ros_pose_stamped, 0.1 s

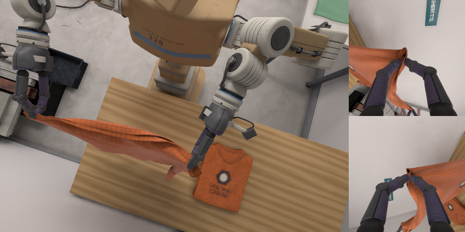R 508 -195 764, 94 17 -29, -29 -5 -96, 0, tips 0 -2 144, 0 8 149. L 504 193 763, 94 -15 -29, 29 -5 96, 0, tips 0 1 145, 0 -11 149. Base. Camera 456 134 1216, -10 -3 -99, -32 95 0
right_pose: {position: {x: 0.5079, y: -0.1953, z: 0.7637}, orientation: {x: -0.616, y: 0.515, z: -0.383, w: 0.456}}
right_gripper: {position: 0.0000}
right_thumb: {thumb_x: 0.0000, thumb_y: -0.0025, thumb_z: 0.1443}
right_index: {index_x: 0.0000, index_y: 0.0080, index_z: 0.1486}
left_pose: {position: {x: 0.5040, y: 0.1930, z: 0.7634}, orientation: {x: 0.613, y: 0.521, z: 0.385, w: 0.453}}
left_gripper: {position: 0.0000}
left_thumb: {thumb_x: 0.0000, thumb_y: 0.0007, thumb_z: 0.1445}
left_index: {index_x: 0.0000, index_y: -0.0114, index_z: 0.1490}
base: {forward: 0.0000, left: 0.0000, turn_left: 0.000}

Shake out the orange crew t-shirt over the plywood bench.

right_pose: {position: {x: 0.5074, y: -0.1950, z: 0.7611}, orientation: {x: -0.620, y: 0.518, z: -0.378, w: 0.453}}
right_thumb: {thumb_x: 0.0000, thumb_y: 0.0246, thumb_z: 0.1256}
right_index: {index_x: 0.0000, index_y: -0.0387, index_z: 0.1126}
left_pose: {position: {x: 0.5034, y: 0.1931, z: 0.7601}, orientation: {x: 0.616, y: 0.523, z: 0.381, w: 0.449}}
left_thumb: {thumb_x: 0.0000, thumb_y: -0.0262, thumb_z: 0.1258}
left_index: {index_x: 0.0000, index_y: 0.0356, index_z: 0.1132}
base: {forward: 0.0001, left: 0.0000, turn_left: 0.000}
